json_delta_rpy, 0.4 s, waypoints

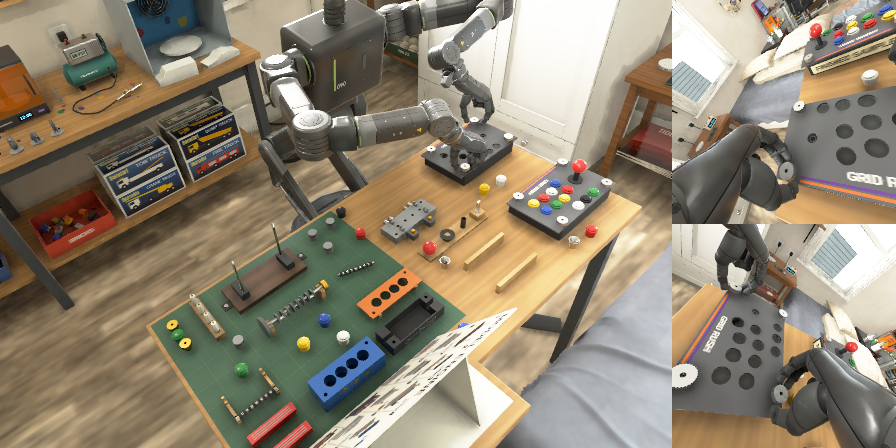R 542 23 864, 0 -1 -100, 33 94 -1, 30, tips 15 24 124, 24 69 125, 6 69 126, -10 40 66, -22 39 60. L 416 217 864, 1 -1 -100, -81 -59 0, 29, tips 15 -25 125, 24 -69 125, 6 -69 126, -10 -40 66, -21 -39 60. Base. Camera 1192 -866 1735, -59 40 -70, 64 77 -10

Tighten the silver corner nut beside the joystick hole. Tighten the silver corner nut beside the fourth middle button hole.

{"right": {"position": {"x": 0.5, "y": 0.1, "z": -0.8}, "rotation": {"roll": 0.2, "pitch": 0.1, "yaw": 44.8}, "thumb": {"thumb_x": 0.2, "thumb_y": 0.1, "thumb_z": 0.0}, "index": {"index_x": 0.0, "index_y": -0.5, "index_z": 0.0}, "middle": {"middle_x": 0.0, "middle_y": -0.3, "middle_z": 0.0}, "ring": {"ring_x": 0.0, "ring_y": 0.0, "ring_z": 0.1}, "little": {"little_x": 0.5, "little_y": -0.2, "little_z": 0.1}}, "left": {"position": {"x": -0.3, "y": 0.5, "z": 0.0}, "rotation": {"roll": 0.8, "pitch": 0.5, "yaw": 45.2}, "thumb": {"thumb_x": -0.1, "thumb_y": -0.1, "thumb_z": 0.0}, "index": {"index_x": 1.0, "index_y": 0.2, "index_z": 0.0}, "middle": {"middle_x": 0.0, "middle_y": -0.1, "middle_z": 0.0}, "ring": {"ring_x": -0.1, "ring_y": -0.5, "ring_z": -0.8}, "little": {"little_x": -0.4, "little_y": -0.7, "little_z": -0.6}}, "base": {"forward": 0.3, "left": -0.2, "turn_left": 0.0}}
